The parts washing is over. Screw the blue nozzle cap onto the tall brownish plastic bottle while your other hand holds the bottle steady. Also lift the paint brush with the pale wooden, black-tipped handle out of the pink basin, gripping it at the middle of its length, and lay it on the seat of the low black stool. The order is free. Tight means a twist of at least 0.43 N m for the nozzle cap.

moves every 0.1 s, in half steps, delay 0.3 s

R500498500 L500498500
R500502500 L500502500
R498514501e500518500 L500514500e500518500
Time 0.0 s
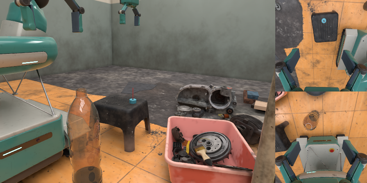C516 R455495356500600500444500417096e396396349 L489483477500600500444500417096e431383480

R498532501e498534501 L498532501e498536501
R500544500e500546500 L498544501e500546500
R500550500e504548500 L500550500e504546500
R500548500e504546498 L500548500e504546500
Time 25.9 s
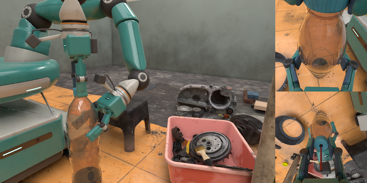C516 R461529369500600500452500588039e406427357 L461559368435549442433500575078e477468432

R500498500500468500500
R500498500500434500500
R500496500500410500500
R500496500500398500500
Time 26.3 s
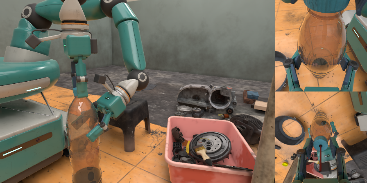C516 R461530369500600500445500583042e406427357 L461559368435549442433500574078e477468432

R498498501500394500500
R498498501500394500500
R500498500500402500500
R500496500500418500500
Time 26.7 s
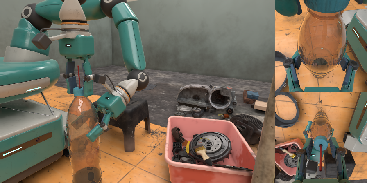C516 R461530369500600500404500526042e406427357 L461559368435549442433500574078e477468432

R500498500500452500500
hold
R501498502500498500500
R500498500500500500481
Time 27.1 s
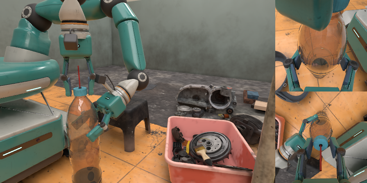C516 R461529369500600500405500470042e406427357 L461559368435549442433500574078e477468432

hold
hold
hold
hold
hold
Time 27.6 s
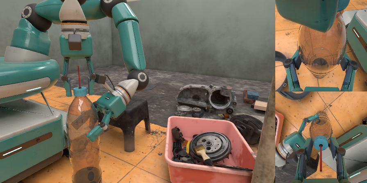C516 R461530369500600500405500468037e406427357 L461559368435549442433500574078e477468432

R500496500500502500500
R500496500500514500500
R500496500500524500500
R500498500500522500500
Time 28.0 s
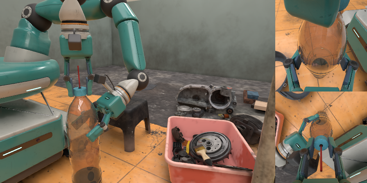C516 R461530369500600500405500469031e406427357 L461559368435549442433500574078e477468432

hold
hold
R500496500500506500526 L500500500502494499518
hold
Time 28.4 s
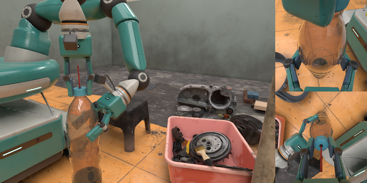C516 R461530369500600500402500478031e406427357 L461559368434549443435500576078e477468432

hold
L500496500500498500500
L500496500
hold
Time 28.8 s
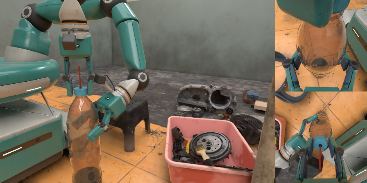C516 R461529369500600500402500480047e406427357 L461559368435550442433500575088e477468432

R498496501 L503498503
R498480501 L517496515499496498500
R500458500 L536496531500494496500
R501434502 L557494550501490493500
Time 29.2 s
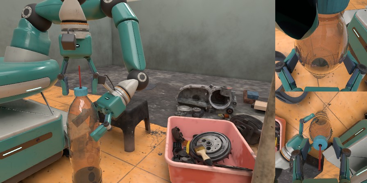C516 R461529369500600500402500480058e405427357 L461559368435550442433500574096e477468432

R498416501 L572496561503486490500
R496406500 L584500563506484489500
R488408496 L591504558511482485460
R465422488 L594510550514478481460
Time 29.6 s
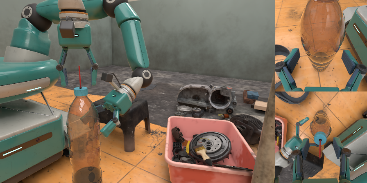C516 R461519369500600500402500480058e400421357 L470559376441552439429502570096e479466441

R442440480 L593512542518476480460
R435462479 L588516536522476480460
R440476481 L586516530521476478463
R453486485 L583516529520476479500
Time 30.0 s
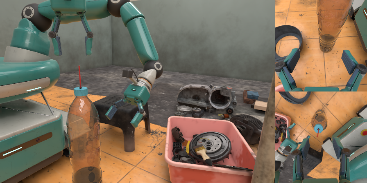C516 R456502367501600500402501480058e389412356 L490560388457564436419505559090e479465450

R468492489 L580516528520474479500
R485496495 L578516527518472480500
L576516527517472478500
R500496500 L574514528517474478500
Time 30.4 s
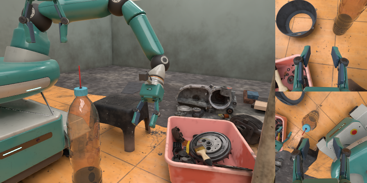C516 R445497363501600500402501480058e380406353 L508564395478578441411510545048e479464452

L573514526514474477500
L573516526512472478500
L571518525512470476500
L567522520510472477500
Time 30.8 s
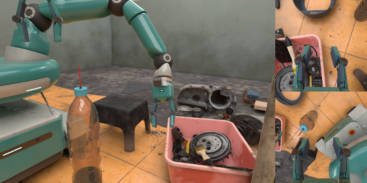C516 R443497363500600500402500480058e380406353 L524568401502586449406519528048e479465452

L562528516508474477500
L556534510508476477500
L545538503506478478500
L529534497502484484500
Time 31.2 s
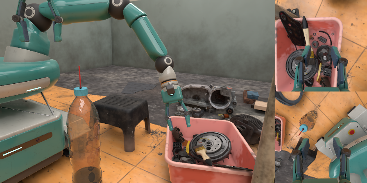C516 R443497363500600500402500480058e380406353 L539573406526587459406533511048e480470451

L517526493502490488500
L509514494
hold
hold
